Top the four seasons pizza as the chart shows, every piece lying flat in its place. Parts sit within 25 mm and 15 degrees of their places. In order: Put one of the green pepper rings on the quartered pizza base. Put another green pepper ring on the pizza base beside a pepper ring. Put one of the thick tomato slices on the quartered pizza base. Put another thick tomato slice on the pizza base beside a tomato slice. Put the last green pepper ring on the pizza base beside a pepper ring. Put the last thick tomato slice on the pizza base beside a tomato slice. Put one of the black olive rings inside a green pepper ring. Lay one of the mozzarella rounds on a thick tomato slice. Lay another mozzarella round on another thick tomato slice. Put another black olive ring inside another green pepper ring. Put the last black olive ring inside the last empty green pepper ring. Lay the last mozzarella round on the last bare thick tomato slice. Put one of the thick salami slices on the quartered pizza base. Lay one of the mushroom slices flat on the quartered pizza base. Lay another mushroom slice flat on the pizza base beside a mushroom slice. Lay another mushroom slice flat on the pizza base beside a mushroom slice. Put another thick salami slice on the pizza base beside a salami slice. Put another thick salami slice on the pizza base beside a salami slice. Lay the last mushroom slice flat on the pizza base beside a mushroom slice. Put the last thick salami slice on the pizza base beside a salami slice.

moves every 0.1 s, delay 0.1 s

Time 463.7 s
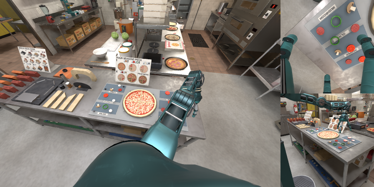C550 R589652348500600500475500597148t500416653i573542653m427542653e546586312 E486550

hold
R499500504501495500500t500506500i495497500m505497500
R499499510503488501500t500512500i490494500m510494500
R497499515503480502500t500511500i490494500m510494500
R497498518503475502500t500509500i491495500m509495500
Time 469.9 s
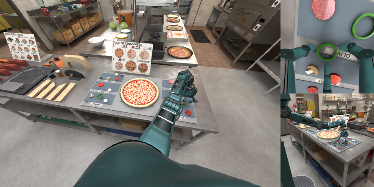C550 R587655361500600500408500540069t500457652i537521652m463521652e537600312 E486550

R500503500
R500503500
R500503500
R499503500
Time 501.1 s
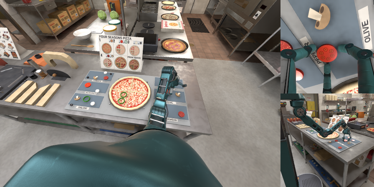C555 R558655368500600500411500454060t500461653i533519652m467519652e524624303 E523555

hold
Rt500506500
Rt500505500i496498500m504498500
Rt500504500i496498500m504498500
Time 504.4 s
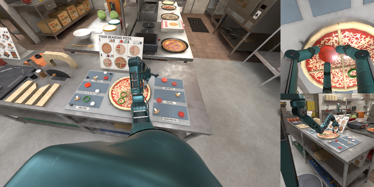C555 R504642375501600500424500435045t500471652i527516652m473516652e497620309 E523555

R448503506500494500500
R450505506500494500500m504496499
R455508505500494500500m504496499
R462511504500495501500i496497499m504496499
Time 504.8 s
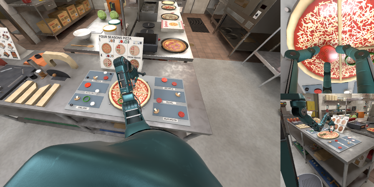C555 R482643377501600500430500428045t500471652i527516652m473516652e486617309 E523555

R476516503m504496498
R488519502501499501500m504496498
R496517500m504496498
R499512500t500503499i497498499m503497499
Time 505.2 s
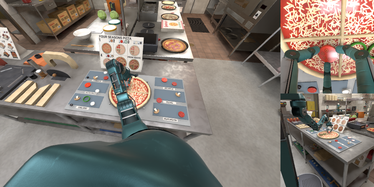C555 R471649379500600499434500425045t500471652i527516652m473516652e481616308 E523555

R501507500t500501500i499499500m501499500
Rt500499500i501500500m499500500
Rt500499500i501501500m499501500
Rt500498500i502501500m498501500
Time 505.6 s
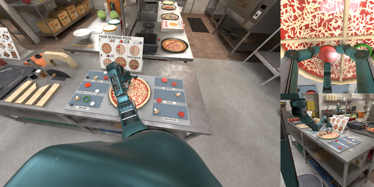C555 R470653379500600500434500425046t500470652i528516652m473516652e481617307 E523555

R500500500t500498500i503501500m498501500
Rt500498500
hold
Ri503501500
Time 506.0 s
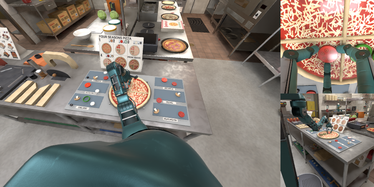C555 R470653379500600500434500425051t500467652i529517652m470517652e481617307 E523555

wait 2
R500492500
R502485500t500498500i505503501m499501500
R514478504t500495500m497502500
R528478507500501499500t500495500i502501500
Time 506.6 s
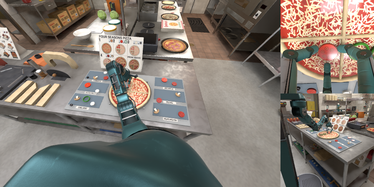C555 R470650379500600500434500425054t500467652i532518652m470517652e481616308 E523555

R541482511500502500500
R550489513500503500500
R554493514t500499500
R554495514
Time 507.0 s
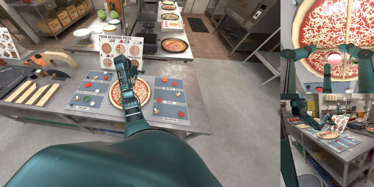C555 R486643383500600500432500427060t500462652i534519652m467519652e488614312 E523555

R554497514
R555498514500500500500
R555499514
R555499514500499500500
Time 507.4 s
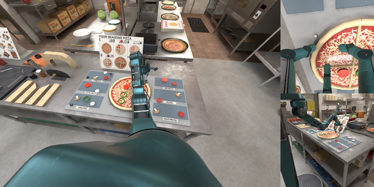C555 R506641388500600500432500427061t500461652i534519652m467519652e500611316 E523555

R555501514
R554501514
R553502513501499499500
R552503513
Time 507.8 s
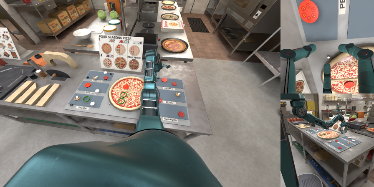C555 R532642395500600499432499426061t500461652i534519652m467519652e513605320 E523555

R546505512501500500500
R538506510
R526507507
R516506505
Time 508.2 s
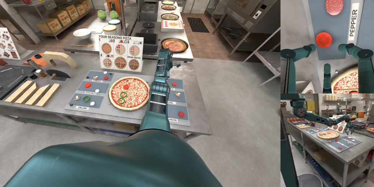C555 R551644399500600499433499426061t500461652i534519652m467519652e524594323 E523555

R506504503
R502501501
R500500500
hold
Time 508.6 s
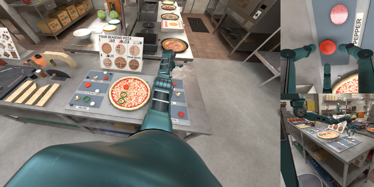C555 R556645401500600500433500426061t500461652i534519652m467519652e526590324 E523555

R500501500
R499507500500501500500
R498513500
R498519500
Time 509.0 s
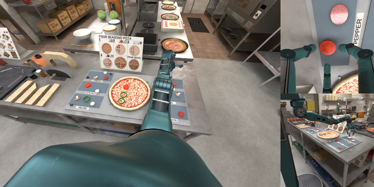C555 R556646401500600500433500426061t500461652i534519652m467519652e526590324 E523555

R498522500
R498519500
R499512500501500499500
R500505500
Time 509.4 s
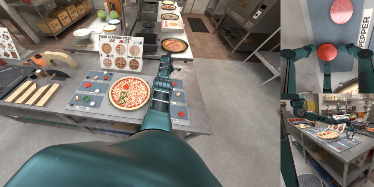C555 R555655400500600500432500427061t500461652i534519652m467519652e526590324 E523555

hold
R500503500m499501500
Rt500503500i498499500m502499500
Rt500505500i496498500m503498500
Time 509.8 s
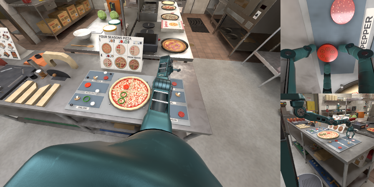C555 R555655401501600501432501427061t500461652i534519652m467519652e526591324 E523555

hold
Rt500505500m503498500
Rt500505500i497498500m503498500
Rt500505500i497498501m503498501
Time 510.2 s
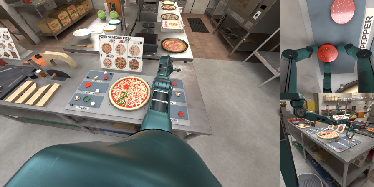C555 R555655401501600501432501427054t500466652i531518652m469518652e526590324 E523555

Rt500505500m503498501
Rt500499500i501500500m503498500
Rm504497500
Rm505497500
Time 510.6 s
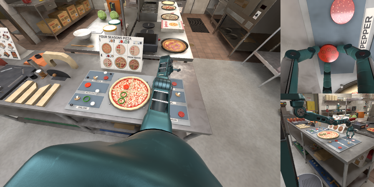C555 R555655401501600501432501427049t500470653i530518653m472516653e526590324 E523555

hold
Rt500503499i497498499m502499499
R501502499t500506499i494496499m504497498
R501499499499500500500
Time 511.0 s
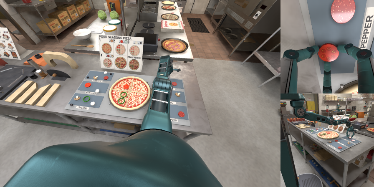C555 R555655401500600501432501427048t500469652i532518652m474515652e526591324 E523555

R500493500t500504499
R500485500
R500481500
R500483499
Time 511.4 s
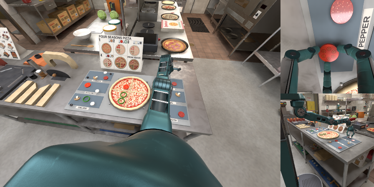C555 R555652401500600500432500427046t500471652i530518652m475515652e525591324 E523555

R500487500
hold
R500497500
hold
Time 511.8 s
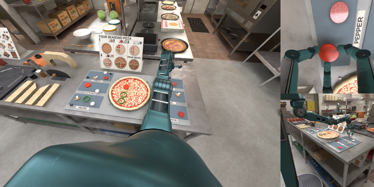C555 R555647401501600500432501427046t500471652i530517652m475515652e525591324 E523555

hold
R494497499
R486494498499499500500
R473492496499498500500
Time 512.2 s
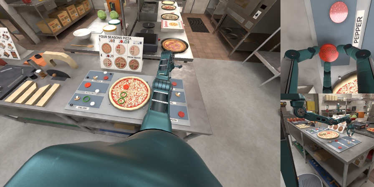C555 R554646400500600500432500427045t500471652i530517652m475514652e525592323 E523555

R462491494500497500500
R453493491500497500500
R449494491500496500500i495498498
R446496491499496501500i495498498
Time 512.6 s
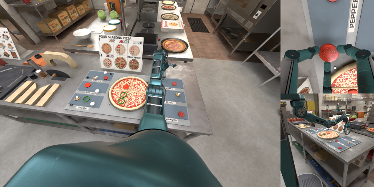C555 R539643398501600500435500424045t500471652i530517652m475514652e517601321 E523555

R446497491499497501500i495499499
R447498491499497500500i495499499
R447499490500497500500i495499499
R446499490500497501500i495499499
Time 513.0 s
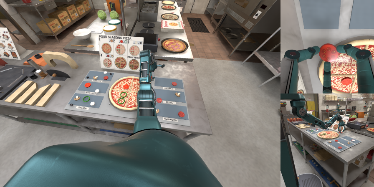C555 R517642394500600500439500421045t500471652i530517652m475514652e505608319 E523555

R446499490499497501500i495499499
R446499491499497500500i495499499
R447501491500497500500i495499499
R447502491500496500500i495499499
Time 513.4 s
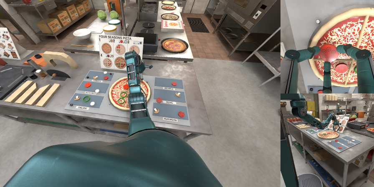C555 R494641390500600500442500418045t500471652i530517652m475514652e493610316 E523555

R446502490499495501500i495499499
R447503491499495501500i495499499m504498499
R449505491500495501500i495499499
R454507492501496500500i495499499
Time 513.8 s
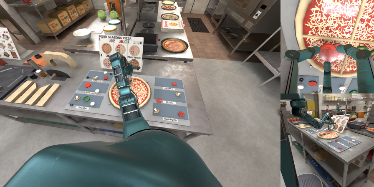C555 R472642386500600499448499415045t500471652i530517652m475514652e482610314 E523555

R461510493500496500500i495499499
R474515495i495499499
R486519498i495499499
R495518499i495499499
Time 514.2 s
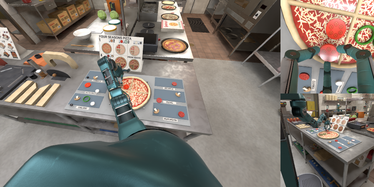C555 R455647383500600499452499412045t500471652i530517652m475514652e474608311 E523555

R499513500t500502499i496499499m503499499
Rt500501500i499500500m501500500
Rt500499500i501500500m499500500
R500500500t500499500i501501500m499501500
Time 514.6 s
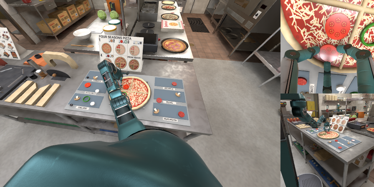C555 R454652383500600499452499412045t500471652i530517652m475514652e473610310 E523555

Rt500498500i502501500m498501500
Rt500497500i502501500m498501500
Rm498501500
Rt500497500m497502500
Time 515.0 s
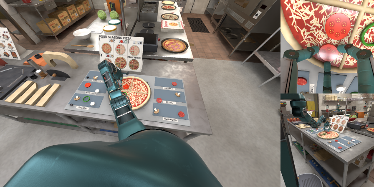C555 R454653383500600499452499412050t500469652i532518652m473515652e474610310 E523555

Ri499499500
Ri498499500
Rt500499500m499501500
hold
hold
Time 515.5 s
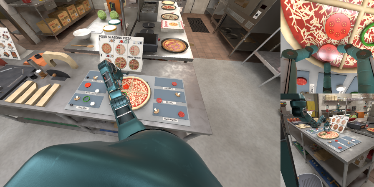C555 R454653383500600499452499412053t500465652i531518652m471517652e474610310 E523555

hold
R500493500501500500500
R499486499501499500500t500497500i502501500m496502500
R491480494501498500500t500495500i504502500m495503500
R480478488500497500500
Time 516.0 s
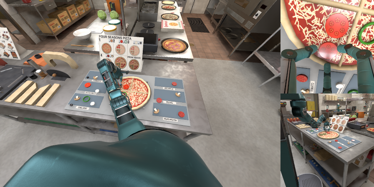C555 R454649383500600500453500412056t500463652i532518652m469518652e473610310 E523555

R468482482500496500500
R459488477500495500500t500499500
R455494475500494500500
R453496474500494500500
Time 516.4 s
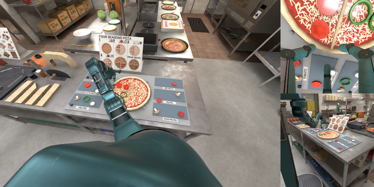C555 R439642375500600501459500409063t500460652i534520652m466520652e467609307 E523555

R454498474499495500500
R455499474499495500500
R455500475500495500500
R454501474500494500500
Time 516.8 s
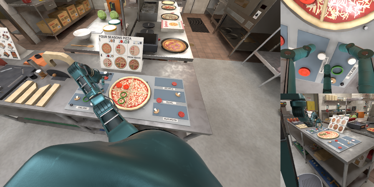C555 R420641364500600500466500406064t500460652i535520652m465520652e457606302 E523555

R455503475500494500500
R457503476500495500500
R463505479500496500500
R470506483500496501500
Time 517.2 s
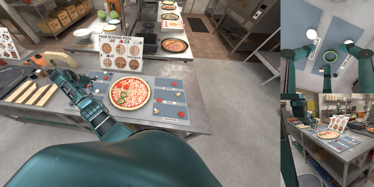C555 R404643355501600500473500404064t500460652i535520652m465520652e447601296 E523555

R480508489500497501500
R489507494
R495504497
hold
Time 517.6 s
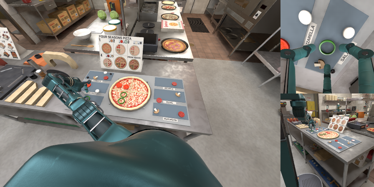C555 R394646350500600500477500403064t500460652i535520652m465520652e442597293 E523555

hold
hold
R500507501
R499514501
R499519501
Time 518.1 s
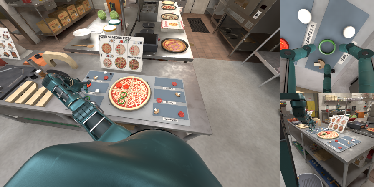C555 R394647350500600500476500403064t500460652i535520652m465520652e442597293 E523555

R499520501
R499517501
R499511501500499500500
R500505500
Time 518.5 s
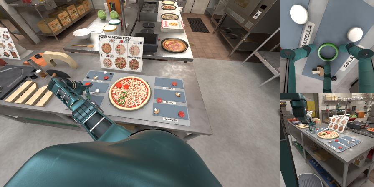C555 R393655350500600500476500403064t500460652i535520652m465520652e442597293 E523555

R501502500500500500500
Rt500503500i498499500m502499500
R500502500t500505500i496498500m504498500
hold
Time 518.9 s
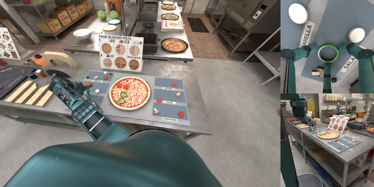C555 R393655350500600500477500403063t500460652i534520652m466520652e442596293 E523555

Rt500505500m504498500
Rt500505500i497498500m503498500
Rt500505500i497498500m503498500
Rt500505500i497498501m503498501
